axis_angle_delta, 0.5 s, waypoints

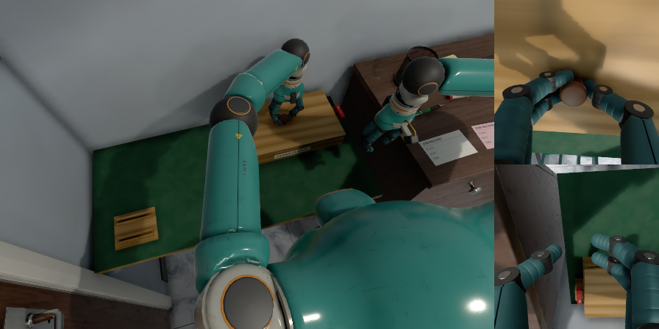R 335 -210 159, 0 1 -100, 0 100 1, 33, tips 0 -26 146, 12 25 147, -12 25 146. L 542 -27 76, -6 5 -100, -2 -100 -4, 12, tips 0 15 145, 12 -11 146, -12 -17 146. Base. Camera 10 218 814, 47 -10 -87, -26 -97 -3

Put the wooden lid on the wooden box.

right position: 0.0 0.0 0.0; gripper: 3.4; thumb: 0.0 0.0 0.0; index: 0.0 0.0 0.0; middle: 0.0 0.0 0.0
left position: 0.1 0.0 -0.8; rotation: -0.65 -0.01 0.76 0.3; gripper: 0.0; thumb: 0.0 -0.5 -0.2; index: 0.0 0.0 -0.1; middle: 0.0 1.0 -0.3
base: 0.0 0.0 0.0
